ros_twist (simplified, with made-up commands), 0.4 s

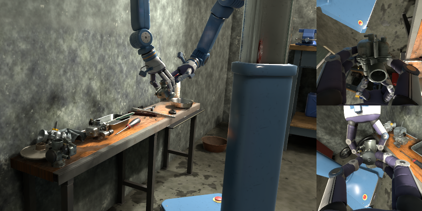R 413 72 249, -54 73 -41, 84 44 -33, 27, tips 0 -23 146, 12 21 147, -12 22 147. L 364 122 218, -5 -49 -87, 91 34 -24, 52, tips 0 43 145, 12 -28 147, -12 -24 146. Camera -862 554 460, 93 -30 -23, -30 -95 5

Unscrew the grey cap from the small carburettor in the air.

right_twist: {linear: {x: -0.001, y: -0.002, z: 0.000}, angular: {x: 1.19, y: -1.65, z: 0.90}}
right_gripper: {position: 0.011}
right_thumb: {thumb_x: 0.000, thumb_y: 0.003, thumb_z: -0.001}
right_index: {index_x: 0.000, index_y: 0.000, index_z: 0.000}
right_middle: {middle_x: 0.000, middle_y: 0.000, middle_z: 0.000}
left_twist: {linear: {x: 0.000, y: 0.000, z: 0.000}, angular: {x: 0.00, y: 0.00, z: 0.00}}
left_gripper: {position: 0.037}
left_thumb: {thumb_x: 0.000, thumb_y: 0.000, thumb_z: 0.000}
left_index: {index_x: 0.000, index_y: 0.000, index_z: 0.000}
left_middle: {middle_x: 0.000, middle_y: 0.000, middle_z: 0.000}
